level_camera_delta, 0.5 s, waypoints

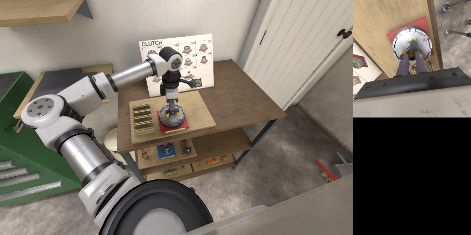R -22 463 451, 0 100 0, 10 0 -99, 18. Camera 582, 0 77 64, 100 0 0

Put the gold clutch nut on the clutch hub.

R499500500499624501482
